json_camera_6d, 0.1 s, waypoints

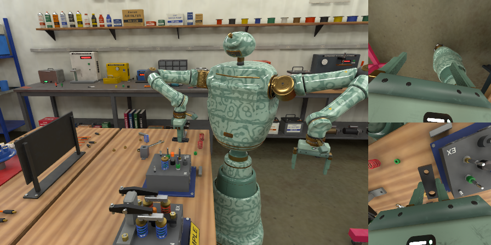R -20 84 1210, 2 94 35, -22 34 -91, 29. L 535 197 958, 1 94 35, -92 -12 36, 110. Base. Camera 661, -1 -94 -35
{"right": {"position": [-0.020, 0.084, 1.210], "rotation": [0.976, 0.059, -0.211, -0.218, 0.344, -0.913], "gripper": 0.029}, "left": {"position": [0.535, 0.197, 0.958], "rotation": [-0.381, 0.324, -0.866, -0.924, -0.124, 0.361], "gripper": 0.110}, "base": [0.000, 0.000, 0.000]}

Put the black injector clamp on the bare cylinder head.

{"right": {"position": [-0.023, 0.080, 1.133], "rotation": [0.983, 0.047, -0.179, -0.184, 0.345, -0.920], "gripper": 0.000}, "left": {"position": [0.535, 0.198, 0.958], "rotation": [-0.395, 0.319, -0.862, -0.919, -0.126, 0.374], "gripper": 0.110}, "base": [0.000, 0.001, 0.000]}
